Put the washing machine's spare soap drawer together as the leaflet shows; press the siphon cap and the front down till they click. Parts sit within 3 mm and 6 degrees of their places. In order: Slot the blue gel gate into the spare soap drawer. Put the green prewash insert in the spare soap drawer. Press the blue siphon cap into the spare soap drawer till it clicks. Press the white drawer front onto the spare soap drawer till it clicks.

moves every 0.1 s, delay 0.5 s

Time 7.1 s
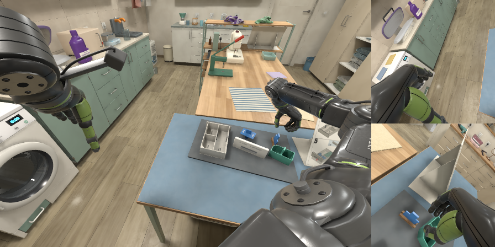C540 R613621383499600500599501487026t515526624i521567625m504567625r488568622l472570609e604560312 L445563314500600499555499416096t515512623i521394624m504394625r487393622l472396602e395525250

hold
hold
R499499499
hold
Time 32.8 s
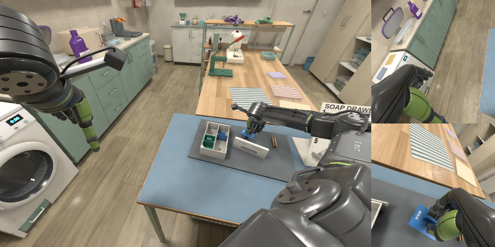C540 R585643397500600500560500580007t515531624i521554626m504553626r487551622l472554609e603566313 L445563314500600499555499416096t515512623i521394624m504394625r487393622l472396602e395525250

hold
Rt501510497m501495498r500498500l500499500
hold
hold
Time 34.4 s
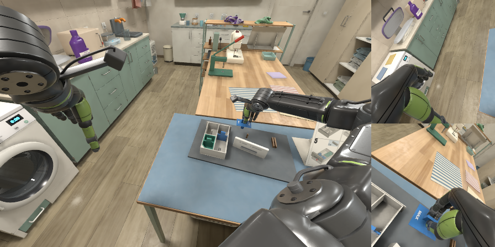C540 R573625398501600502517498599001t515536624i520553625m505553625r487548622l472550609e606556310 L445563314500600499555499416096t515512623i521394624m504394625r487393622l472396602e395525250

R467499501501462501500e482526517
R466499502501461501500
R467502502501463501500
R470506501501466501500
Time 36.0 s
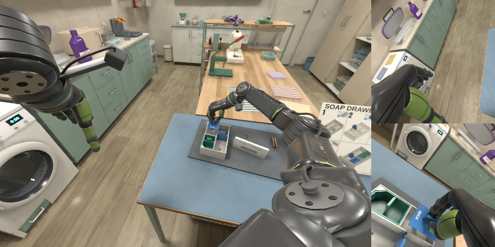C540 R536630402495600501404495529001t515537624i521553625m504553625r487548622l472550609e585579326 L445562314500600499555499416096t515512623i521394624m504394625r487393622l472396602e395525250

R499503499
R500504498
R500504498
R500503499
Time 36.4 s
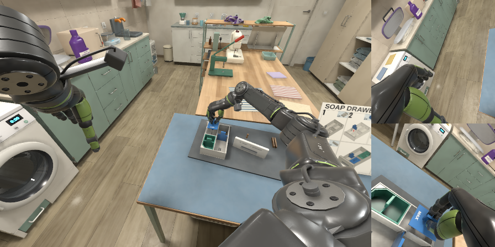C540 R536631402498600502404497528001t515537623i521553625m504553625r487548622l472550609e584579327 L445563314500600499555499416096t515512623i521394624m504394625r487393622l472396602e395525250

R500498498
hold
hold
hold
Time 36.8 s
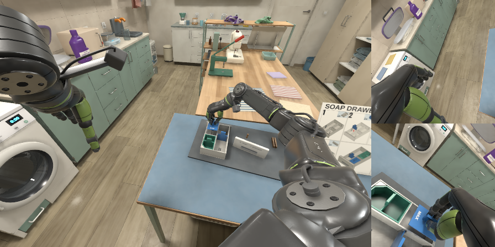C540 R536633403500600503404499527001t515537623i521553625m504553625r487548622l472550609e583580327 L445563314500600499555499416096t515512623i521394624m504394625r487393622l472396602e395525250

hold
hold
hold
R500497499
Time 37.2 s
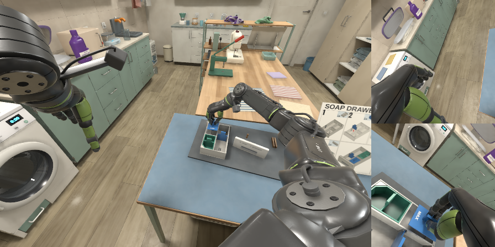C540 R536633403500600503404499527001t515537623i521553625m504553625r487548622l472550609e583580327 L445563314500600499555499416096t515512623i521394624m504394625r487393622l472396602e395525250

R500495499
R499494499
R499495499501499502500
R500496499501499504500
R500498499500499504500
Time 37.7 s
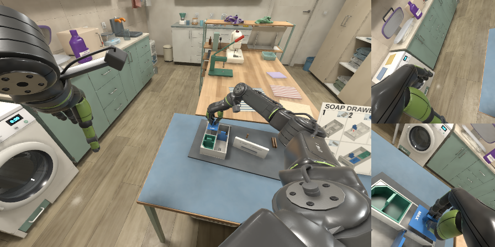C540 R536633403500600503404499527001t515537623i521553625m504553625r487548622l472550609e583580327 L445563314500600499555499416096t515512623i521394624m504394625r487393622l472396602e395525250

R500499498500499504500t501510497m500494497
R499502498
R500504498
R499504499
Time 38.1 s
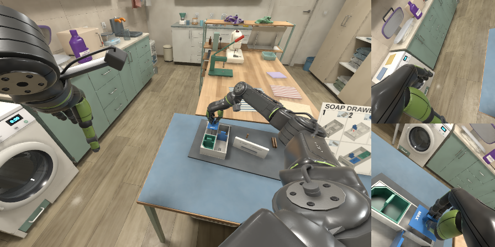C540 R536631403499600503404498527001t515537623i521553625m504553625r487548622l472550609e583579327 L445563314500600499555499416096t515512623i521394624m504394625r487393622l472396602e395525250

R500503499
R500503498
R500504498
R500504498
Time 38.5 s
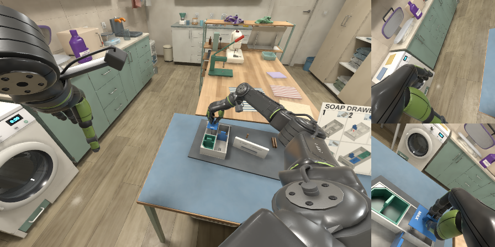C540 R536632403493600503404493526001t515536624i521553625m504552625r487548622l472550609e583580327 L445563314500600499555499416096t515512623i521394624m504394625r487393622l472396602e395525250

R500504498
R500504499
R500504499
R499504498
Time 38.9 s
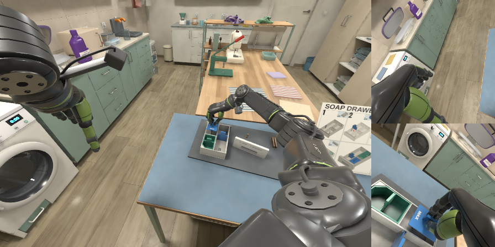C540 R536634403493600503404493526001t515536624i521553625m504552625r487548622l472550609e582581327 L445563314500600499555499416096t515512623i521394624m504394625r487393622l472396602e395525250

R499504498
R500504498
R500504498
R500504499
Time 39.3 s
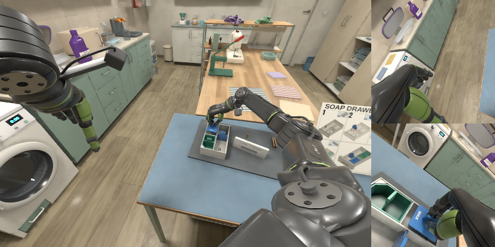C540 R536636403493600503404493526001t515536624i521553625m504552625r487548622l472550609e582582327 L445563314500600499555499416096t515512623i521394624m504394625r487393622l472396602e395525250

R500504499
R500503498
R500505498
R500498499
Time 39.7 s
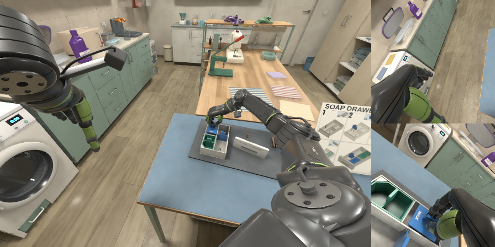C540 R536639403493600503404493525001t515536624i521553625m504552625r487548622l472550609e581583327 L445563314500600499555499416096t515512623i521394624m504394625r487393622l472396602e395525250

hold
hold
hold
hold
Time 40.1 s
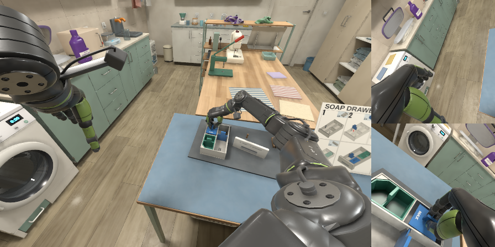C540 R536641403493600503404492526001t515536624i521553625m504552625r487548622l472550609e580584327 L445563314500600499555499416096t515512623i521394624m504394625r487393622l472396602e395525250

R500499498
R500500498t499511497
R500502498
R500504498
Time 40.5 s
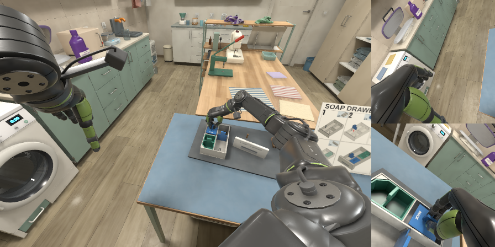C540 R536641403493600503404493526001t516536624i521553625m504552625r487548622l472550609e580584327 L445563314500600499555499416096t515512623i521394624m504394625r487393622l472396602e395525250

R500506498
R500507498
R500507498
hold
hold
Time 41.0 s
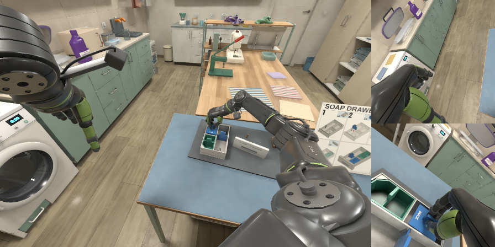C540 R536641403493600503404493526001t515536624i521553625m504552625r487548622l472550609e580584327 L445563314500600499555499416096t515512623i521394624m504394625r487393622l472396602e395525250

hold
R500501498
R500497498t500508498i500495498m500496498
Rt500503499i500498499m500499499
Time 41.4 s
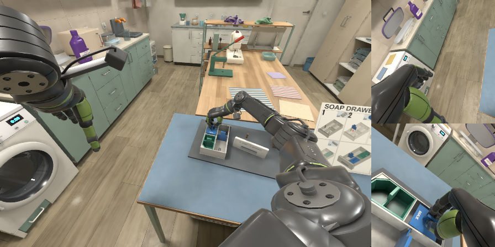C540 R536641404493600504404492526001t515536624i521553625m504552625r487548622l472550609e580585328 L445563315500600499555499416096t515512623i521394624m504394625r487393622l472396602e395525251

Rt500499500i500501500m500501500r500501500l500501500
R500497498t500497500i500503500m500503500r500504500l500504500
Rt500495500i500505500m500505500r500506500l499505500
Rt500495500i500508500m500508500r500514500l500512500
Rt500499500i500506500
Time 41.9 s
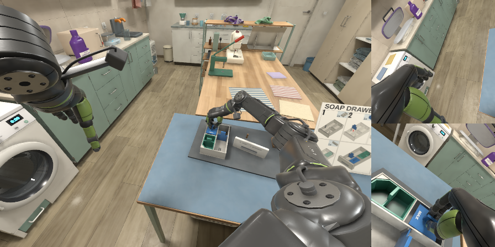C540 R536641403493600503404493526001t515536624i521553625m504552625r487548622l472550609e580584327 L445563315500600499555499416096t515512623i521394624m504394625r487393622l472396602e395525250

Rr500508500
R499496499r500502500l501503500
R499486499
R500472497
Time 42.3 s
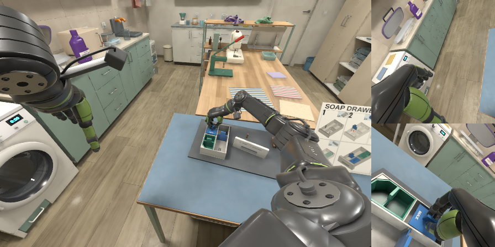C540 R536641403493600503404493526007t515533624i521556625m504555625r487551622l472554609e580584327 L445563314500600499555499416096t515512623i521394624m504394625r487393622l472396602e395525250

R500456491499500499500
R500446484499500498500t500493500i500506500m500507500r500506500l500507500
R500446477499500497500t500482500i500517500m500518500r500516500l500513500
R500454472498500496500m500515500l500513500
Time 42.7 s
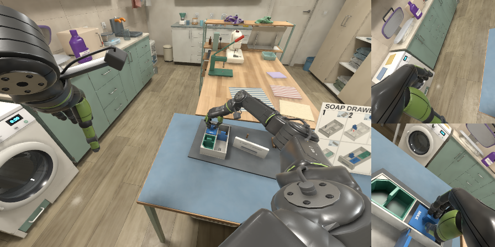C540 R536640403493600503404493526015t515532624i521562625m504562625r487563622l472564609e580584327 L445563314500600499555499416096t515512623i521394624m504394625r487393622l472396602e395525250

R500468477498500496500m500510500r500511500l500511500
R499481485
R499490493
R500496497499500500500
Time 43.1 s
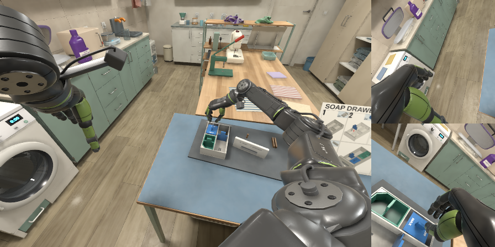C540 R536624400495600503403495525017t515531624i521563625m504563625r487564622l473566609e587577325 L445563314500600499555499416096t515512623i521394624m504394625r487393622l472396602e395525250

R500498499
hold
hold
B500493500
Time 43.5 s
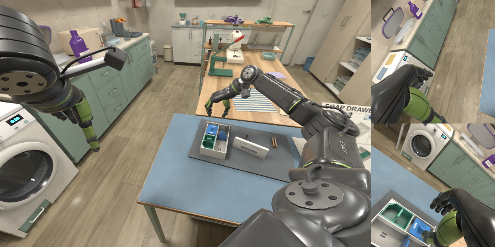C540 R536609391500600501403500526049t515514624i521579625m504579625r487579622l473581610e594570322 L445562314500600499555499416096t515512623i521394624m504394625r487393622l472396602e395525250

B500480500
B500467500
B500459500
B501456499
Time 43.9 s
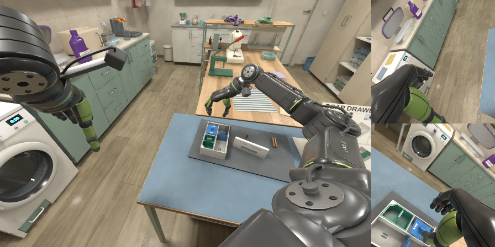C540 R536609391500600500403500526050t515514624i521579625m504579625r487580622l473581610e594570321 L445563314500600499555499416096t515512623i521394624m504394625r487393622l472396602e395525250

B501458499
B500465500
B500476500
B500489500
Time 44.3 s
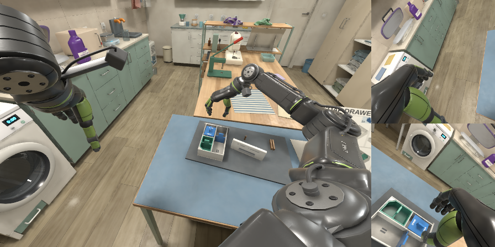C540 R537608391501600501403501526050t515514624i521579625m504579625r487580622l473581610e596570323 L446563315501600500555499416096t515512623i521394624m504394625r487393622l472396602e398525252

hold
hold
hold
hold
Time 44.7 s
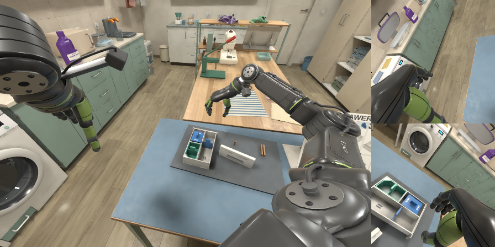C541 R535609390500600500403500526050t515514624i521579625m504579625r487580622l473581610e592570320 L445563314499600499555499416096t515512623i521394624m504394625r487393622l472396602e393525248

hold
hold
hold
hold
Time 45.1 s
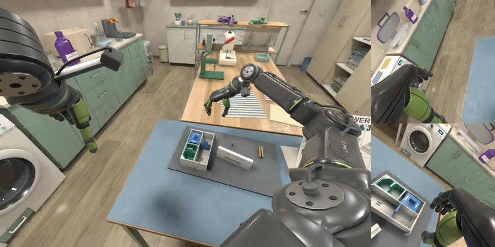C540 R535608390501600500403500526050t515514624i521579625m504579625r487580622l473581610e594570322 L444562314500600499555499416096t515512623i521394624m504394625r487393622l472396602e394525249

hold
R502502494500494500500t500504500i500497500m500497500r500497500l500497500
R506506489500487500500t500506500i500498500m500499500
R510511482500478500500t500503500i500497500m500497500
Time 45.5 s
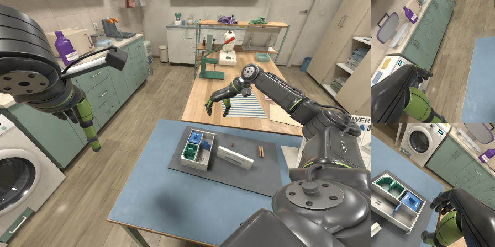C540 R536609391500600500403500526050t515514624i521579625m504579625r487580622l473581610e593570321 L445563314500600499555499416096t515512623i521394624m504394625r487393622l472396602e395525250

R513514475500471500500t500505500i500498500m500499500
R514516472500468500500t500499500i499500500m500501500
R514516472500467500500t500499500i499500500m500499500
R514516472500467500500
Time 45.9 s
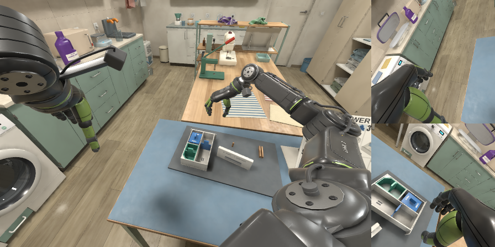C540 R536609390500600500403500522049t515515624i521578625m504579625r487579622l473581610e594570322 L445563314500600499555499416096t515512623i521394624m504394625r487393622l472396602e395525250

R514516473499467500500
R514517473499467500500i501500500
R513518473500468499500
R512520476500472499500
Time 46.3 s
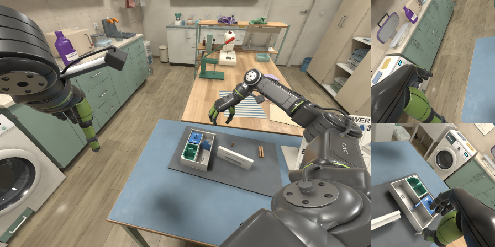C540 R541615381500600500401500483041t515520624i521576625m504577625r487577622l473579610e595571320 L445563314500600499555499416096t515512623i521394624m504394625r487393622l472396602e395525250

R510522481500477500500
R506519488499486500500
R502514494
R500507498500499500500
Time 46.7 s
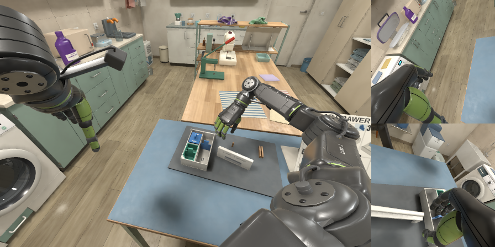C540 R547622371500600500418500442043t515518624i520576625m504576625r487577622l473579610e594574320 L445563314500600499555499416096t515512623i521394624m504394625r487393622l472396602e395525250

hold
hold
R500498498
R500499498t500504500i500496500m500496500r500495500l500497500
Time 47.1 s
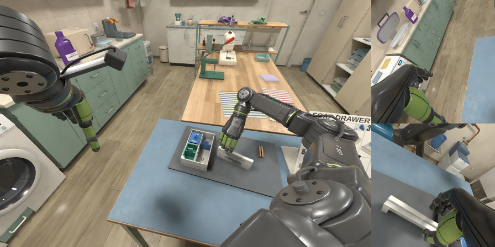C540 R552632362500600500447500415043t515518624i521576625m504575625r487577622l473579610e594576320 L445563314500600499555499416096t515512623i521394624m504394625r487393622l472396602e395525250

R499503497500500499500t500505500i500498500m500499500l500496500
R498509496t500503500i500497500m500497500l500497500
R498512497t500505499i500497500
R499513498501500500500t500499500i499500500m500501500
R499511498t500507499i500497499m500499500e498501502
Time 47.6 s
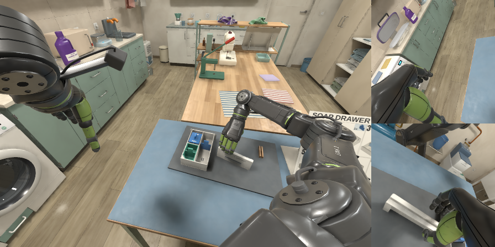C540 R552635361500600500448500414043t515518624i521576625m504575625r487577622l473579610e594577319 L445563314500600499555499416096t515512623i521394624m504394625r487393622l472396602e395525250

R500508498t500498500i500501500
R500503499i500500501m500499500
Rt500496501i500501501
hold
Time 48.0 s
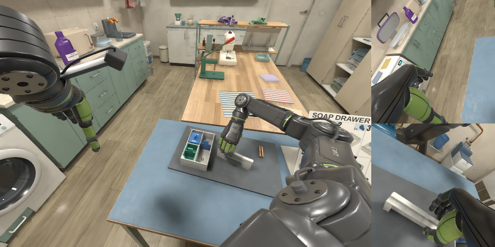C540 R552639361500600500448500414033t515523624i521572625m504572625r487572622l473575610e594578319 L445563314500600499555499416096t515512623i521394624m504394625r487393622l472396602e395525250

Rt500504500i500493499m500496500r500494500l500496500
Rt500505500
Rt500505500i500494500m500496500r500494499l500496500
Rt500504500i500496500m500496500r500494499l500495500
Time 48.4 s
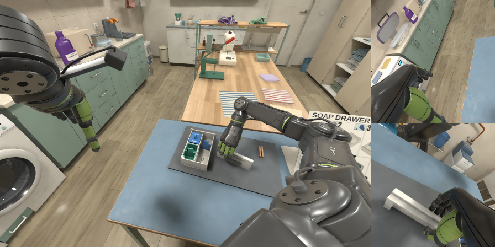C540 R551642361500600500448501414033t515523624i521572625m504572625r487572622l473575610e593578320 L445563314500600499555499416096t515512623i521394624m504394625r487393622l472396602e395525250

Rt500504500i500496500m500496500r500494500l500495500
Rt500504500i500495500m500496500l500495500
Rt500499500i500498500m500496500r500501500l500494500
Ri500501500m500496500l500494500
Rm500495500l500494500
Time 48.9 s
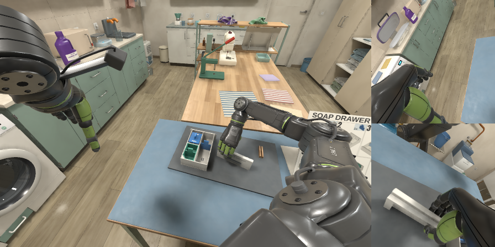C540 R551642361500600500448501414025t515526624i521565625m504568625r487566622l472571610e593578320 L445563314500600499555499416096t515512623i521394624m504394625r487393622l472396602e395525250

Rt500506499i500497499m501500500r500499500
Rt501514497i500492498m500499499
Rt502521494i499489497m500498498r500498499
Rt502521494i499489497m500495498r500497499l501498499
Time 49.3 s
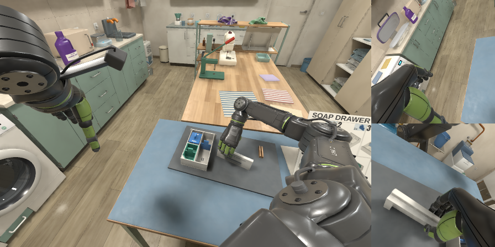C540 R551642361500600500448501414020t515527625i521562626m504563625r487562622l472565610e593578320 L445563314500600499555499416096t515512623i521394624m504394625r487393622l472396602e395525250

Rt501520494i499488496l501497499
hold
hold
R500486499
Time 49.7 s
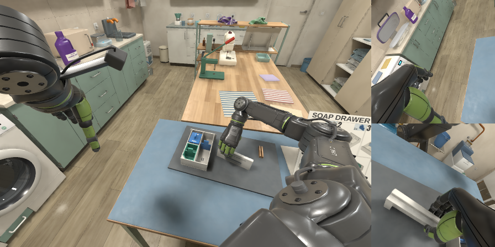C540 R552642361500600500448501414019t515528624i521562625m504562625r487563622l472560610e593578320 L445563314500600499555499416096t515512623i521394624m504394625r487393622l472396602e395525250

R499472499500502500500
R497459503500510500500
R493454506500519500500
R491465510500529500500
